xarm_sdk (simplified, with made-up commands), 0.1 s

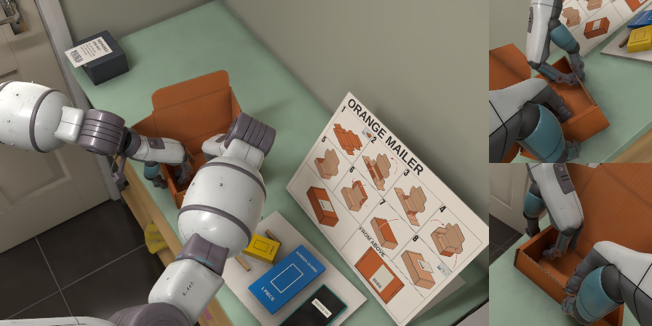R 753 -162 849, -4 -14 -99, 25 96 -15, 0, tips 23 47 153, 29 65 154, 6 63 152. L 673 -59 828, 2 -1 -100, -92 39 -2, 23, tips 22 -39 152, 30 -81 154, 6 -83 154. Base. Camera 259 -704 1932, 42 40 -81, 69 -73 0
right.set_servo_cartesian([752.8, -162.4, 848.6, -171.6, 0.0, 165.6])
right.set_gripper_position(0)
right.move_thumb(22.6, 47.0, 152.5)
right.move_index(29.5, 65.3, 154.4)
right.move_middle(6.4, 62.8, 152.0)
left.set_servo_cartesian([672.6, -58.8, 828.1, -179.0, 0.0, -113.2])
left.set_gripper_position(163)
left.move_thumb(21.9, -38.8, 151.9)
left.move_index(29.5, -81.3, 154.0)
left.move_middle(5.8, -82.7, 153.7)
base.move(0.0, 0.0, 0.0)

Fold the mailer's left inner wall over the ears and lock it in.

right.set_servo_cartesian([752.4, -163.7, 835.6, -171.2, -0.2, 165.6])
right.set_gripper_position(4)
right.move_thumb(25.1, 75.1, 140.3)
right.move_index(28.8, 46.6, 146.1)
right.move_middle(6.7, 57.6, 149.3)
left.set_servo_cartesian([671.9, -57.6, 827.1, -176.8, 0.2, -113.2])
left.set_gripper_position(43)
left.move_thumb(22.9, -50.8, 148.8)
left.move_index(29.5, -72.3, 152.0)
left.move_middle(5.8, -79.7, 152.7)
base.move(0.0, 0.1, 0.0)
